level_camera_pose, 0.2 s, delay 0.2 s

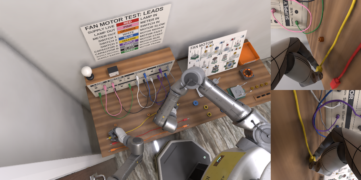R 278 1168 293, 67 66 33, -44 1 90, 0, tips 17 39 135, 17 62 136, 7 47 75, -11 44 67. L -167 1151 73, -70 67 -25, 33 0 -94, 0, tips 17 -39 134, 17 -63 135, 7 -47 75, -11 -43 66. Base. Camera 1187, -1 94 33, 100 1 0
R570792323567566533456501590000t500500500i500500500m500500500r500500500 L458788268430567475533500406000t500500500i500500500m500500500r500500500 B500500500

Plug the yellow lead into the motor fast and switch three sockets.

R569786323563565543442504581000t501515495i503483494m500500496r500501495 L461772271424563484517495402000t501488496i502511496m500500496r500499495
